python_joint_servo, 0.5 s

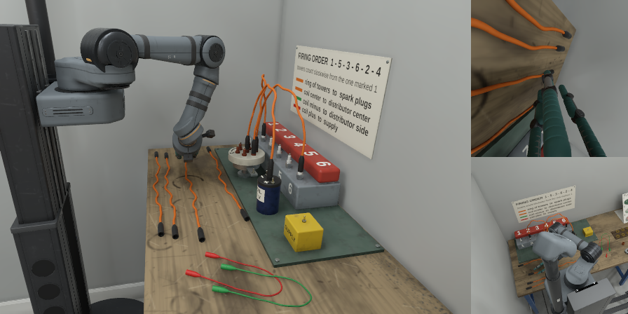R joints 60 -85 84 122 109 85 -17, 367 199 54, 10 81 -57, -82 39 41, 43. Torso joints 935. Base. Camera 174 -991 515, 29 88 -37, 95 -31 3
arm.servo_j([1.044, -1.486, 1.466, 2.130, 1.896, 1.476, -0.305])
arm.gripper.move(0.043)
torso.move(0.935)
base.move(0.000, 0.000, 0.000)

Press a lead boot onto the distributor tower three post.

arm.servo_j([0.973, -1.510, 1.493, 2.090, 1.959, 1.501, -0.275])
arm.gripper.move(0.033)
